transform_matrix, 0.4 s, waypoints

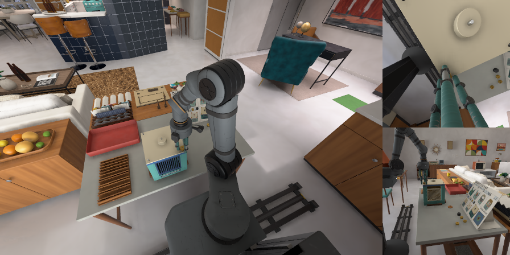R 426 22 241, -1 0 -100, 96 27 -1, 36. Base. Camera 14 139 874, 62 -25 -74, -37 -93 0
matrix: -0.270 0.963 -0.006 0.426 0.963 0.270 0.002 0.022 0.003 -0.005 -1.000 0.241; gripper: 0.036
base: 0.000 0.000 0.000

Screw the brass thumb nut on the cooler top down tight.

matrix: -0.923 0.385 -0.006 0.426 0.385 0.923 0.002 0.022 0.006 0.000 -1.000 0.241
